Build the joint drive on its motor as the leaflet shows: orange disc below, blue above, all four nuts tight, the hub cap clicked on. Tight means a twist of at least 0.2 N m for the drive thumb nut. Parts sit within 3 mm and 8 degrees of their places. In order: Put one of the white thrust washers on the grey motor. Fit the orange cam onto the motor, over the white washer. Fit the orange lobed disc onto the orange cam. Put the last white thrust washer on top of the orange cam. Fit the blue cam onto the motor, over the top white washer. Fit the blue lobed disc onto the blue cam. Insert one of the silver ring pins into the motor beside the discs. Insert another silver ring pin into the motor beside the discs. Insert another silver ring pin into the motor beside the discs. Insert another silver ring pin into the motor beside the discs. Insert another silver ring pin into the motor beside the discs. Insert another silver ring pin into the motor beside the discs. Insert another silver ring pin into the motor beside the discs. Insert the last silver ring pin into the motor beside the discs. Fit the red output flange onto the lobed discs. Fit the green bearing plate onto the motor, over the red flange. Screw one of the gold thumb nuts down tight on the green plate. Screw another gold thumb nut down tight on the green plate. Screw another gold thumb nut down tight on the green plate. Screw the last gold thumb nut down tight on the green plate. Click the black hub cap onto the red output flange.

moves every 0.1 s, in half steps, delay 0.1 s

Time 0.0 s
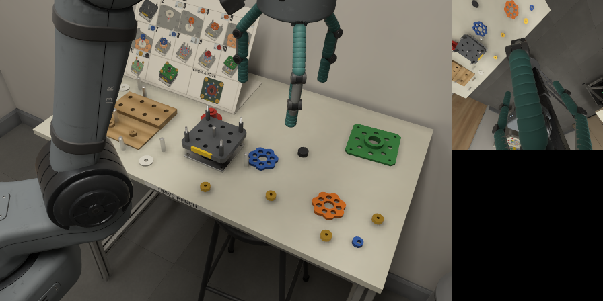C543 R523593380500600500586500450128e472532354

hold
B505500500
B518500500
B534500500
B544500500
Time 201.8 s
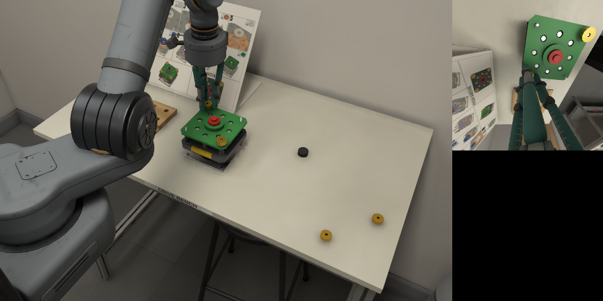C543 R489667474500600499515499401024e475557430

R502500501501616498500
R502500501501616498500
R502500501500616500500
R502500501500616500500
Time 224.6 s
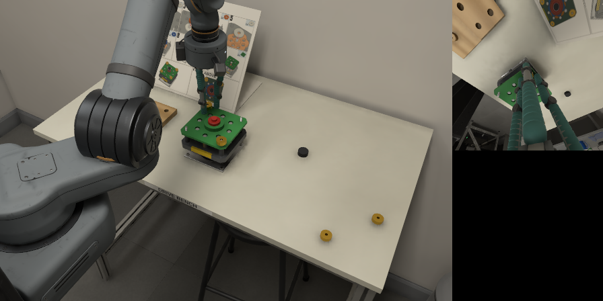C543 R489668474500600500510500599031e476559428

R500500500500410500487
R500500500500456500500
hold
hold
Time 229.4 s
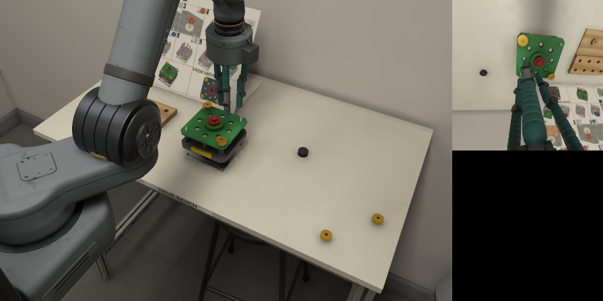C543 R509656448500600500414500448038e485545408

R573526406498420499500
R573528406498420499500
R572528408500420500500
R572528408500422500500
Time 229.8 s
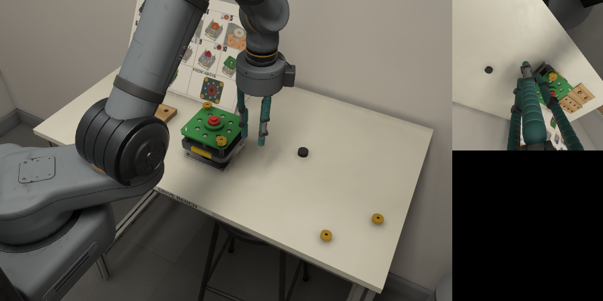C543 R522662430500600500452500412038e496547396

R573528409498422499500
R573528409498420499500
R573530409500420500500
R574532407500422500500
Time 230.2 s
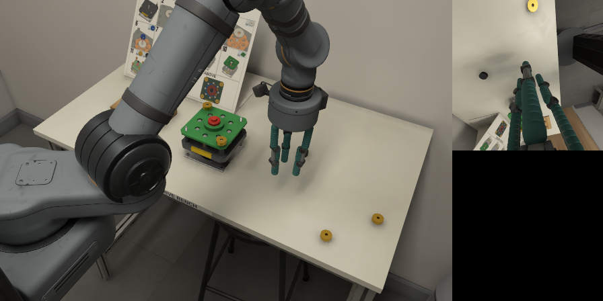C543 R540669407499600500517500401038e507551384

R571536410501424498500
R562540419501430498500
R554544432498440499500
R536542457498460499500
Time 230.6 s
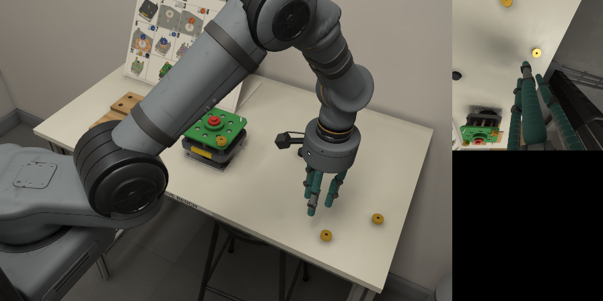C543 R552676391499600500559501419038e518559373

R519534477499478497500
R507518493e505516492
R501506498
R498500499500500500500
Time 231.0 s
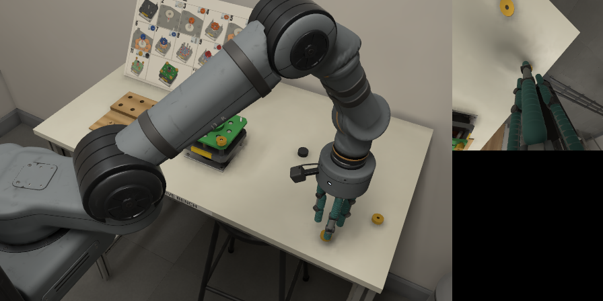C543 R556682386500600500571500429038e520564371

hold
hold
R500518500
R501536498
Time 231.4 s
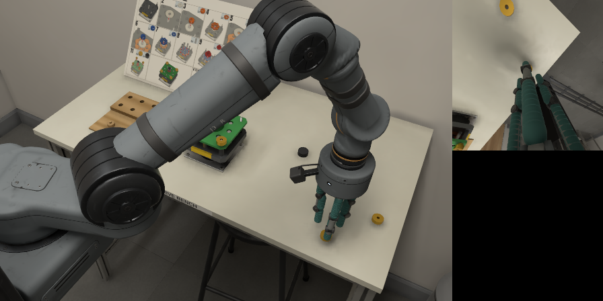C543 R556683386500600500571500429038e521564371

R501540498
R500532500
R500518500
hold
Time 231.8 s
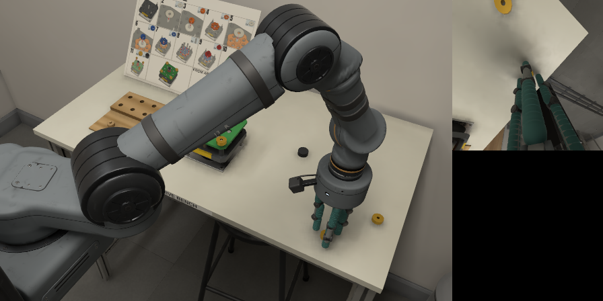C543 R556691386499600500571500429038e523569372

R500500500
hold
R500500500500500500480
hold
hold
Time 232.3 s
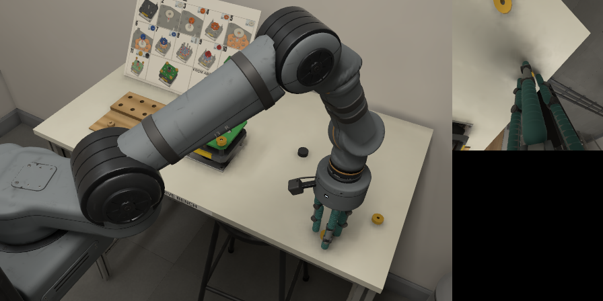C543 R556691386500600500571500429034e523569372

hold
hold
hold
hold
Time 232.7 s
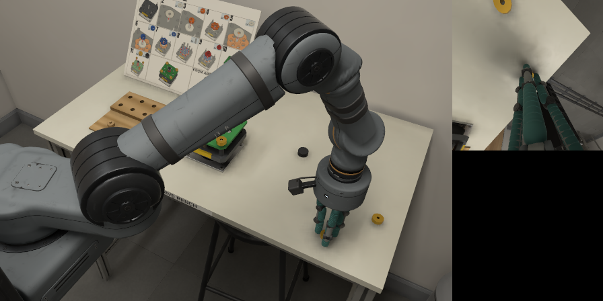C543 R556691386500600500571500429024e523569372

hold
R499498502
R496480507500494500500
R489460517500484500500
R475446541500462500500
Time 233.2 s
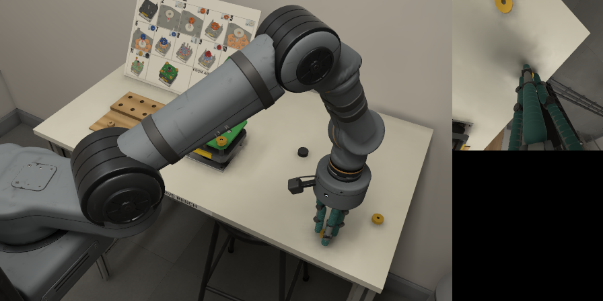C543 R555686387500600500574500433024e521566372

R459444566500438500500
R448448583499422502500
R443454592499412502500
R441462595499408502500
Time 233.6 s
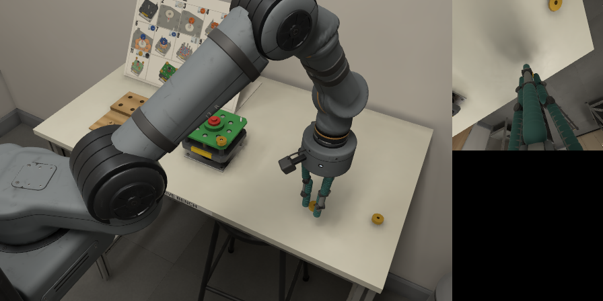C543 R545675404500600500598500482024e511557382

R440466597500408500500
R440466599500406500500
R440468599500406500500
R440468599500406500500
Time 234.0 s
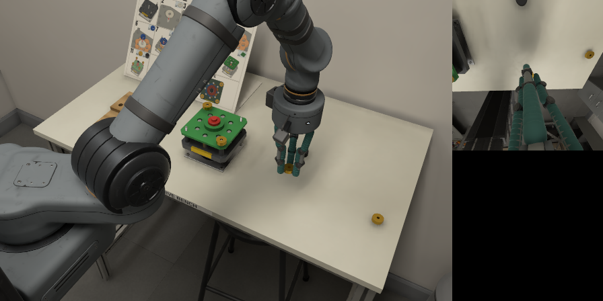C543 R534668423501600500590500543024e501554394

R439470598502406501500
R439472598499404502500
R440476597500406500500
R443486592500412500500
